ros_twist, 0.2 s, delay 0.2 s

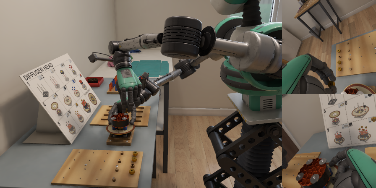R 526 92 878, 2 86 -50, 100 -2 2, 47, tips 18 4 124, 15 89 125, 6 44 74, -10 40 66, -21 39 59. L 496 152 963, 0 1 -100, 40 -92 -1, 7, tips 16 -36 124, 24 -58 125, 6 -59 125, -10 -43 56, -22 -41 51. Base. Camera 375 927 1296, 8 -94 -34, -100 -8 -2

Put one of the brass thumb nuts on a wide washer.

right_twist: {linear: {x: 0.000, y: 0.000, z: 0.000}, angular: {x: 0.00, y: 0.00, z: 0.00}}
right_gripper: {position: 0.046}
right_thumb: {thumb_x: 0.000, thumb_y: 0.000, thumb_z: 0.000}
right_index: {index_x: 0.000, index_y: 0.000, index_z: 0.000}
right_middle: {middle_x: 0.000, middle_y: 0.000, middle_z: 0.000}
right_ring: {ring_x: 0.000, ring_y: 0.000, ring_z: 0.000}
right_little: {little_x: 0.000, little_y: 0.000, little_z: 0.000}
left_twist: {linear: {x: 0.020, y: -0.087, z: -0.019}, angular: {x: 0.00, y: -0.03, z: 0.47}}
left_gripper: {position: 0.000}
left_thumb: {thumb_x: 0.000, thumb_y: 0.000, thumb_z: 0.000}
left_index: {index_x: 0.000, index_y: 0.000, index_z: 0.000}
left_middle: {middle_x: 0.000, middle_y: 0.000, middle_z: 0.000}
left_ring: {ring_x: 0.000, ring_y: 0.000, ring_z: 0.000}
left_little: {little_x: 0.000, little_y: 0.000, little_z: 0.000}
cmd_vel: {linear: {x: 0.000, y: 0.000}, angular: {z: 0.00}}
